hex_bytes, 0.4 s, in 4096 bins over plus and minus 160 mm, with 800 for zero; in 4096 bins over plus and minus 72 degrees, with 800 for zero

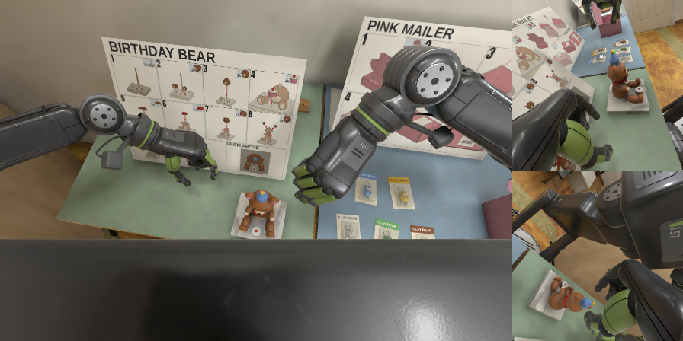R 86 405 159, -47 87 15, -35 -2 -94, 20, tips 15 22 124, 15 72 125, 6 43 74, -10 41 65, -21 39 59. L -127 513 209, 15 94 -32, -97 7 -24, 28, tips 15 -17 124, 15 -77 125, 6 -44 75, -10 -40 66, -21 -39 60. Base. Head 0 66. Camera 613, 0 91 41, 100 0 0

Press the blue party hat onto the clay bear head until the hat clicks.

8487BA77D8097FF828C8E8008008008008008008008008008007F37FF8008008007FC7FF800800800800B4E800800800800800800800800800800800800800800800800800800800800
